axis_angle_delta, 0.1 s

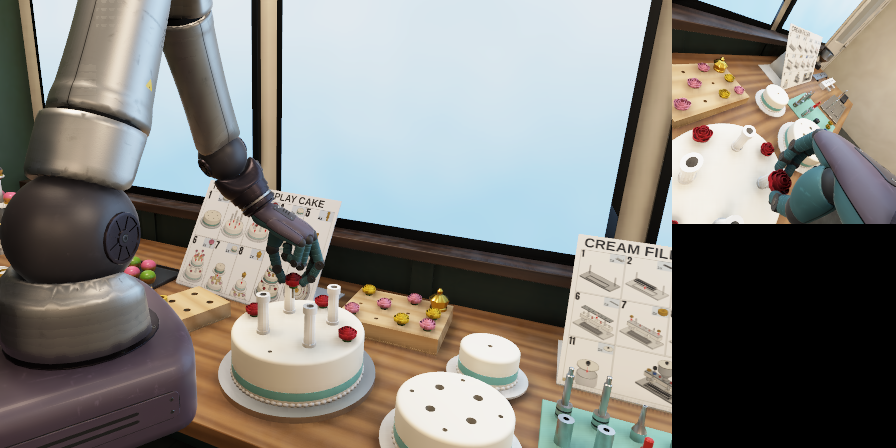R 415 170 1017, 1 0 -100, 76 -65 0, 22, tips 15 28 124, 23 65 125, 7 65 125, -10 42 56, -22 42 51. Base. Camera -14 -501 1343, 59 76 -28, 80 -60 4

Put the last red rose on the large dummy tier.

position: -4.7 -1.3 -4.1; rotation: -0.06 0.14 -0.99 3.5; gripper: 0.8; thumb: 0.1 1.0 -0.3; index: -0.1 -0.5 -0.1; middle: 0.0 -0.4 -0.2; ring: 0.0 -0.1 0.0; little: 0.0 0.0 0.0
base: 0.0 0.0 0.0
